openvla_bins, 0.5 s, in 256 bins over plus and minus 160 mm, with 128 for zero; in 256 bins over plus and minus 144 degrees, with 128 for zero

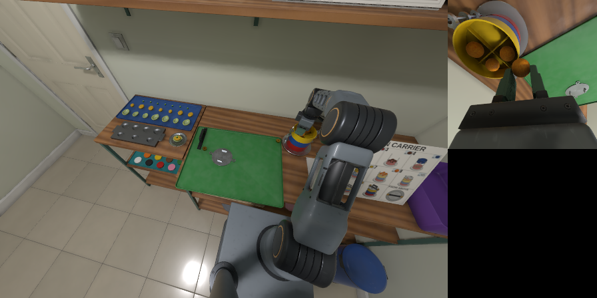R 386 -96 752, 0 56 83, -52 70 -48, 28. Base. Head 14 55. Camera 744, 0 -57 -82

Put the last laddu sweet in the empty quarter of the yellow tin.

178 113 127 128 128 129 70 128 128 128 128 128
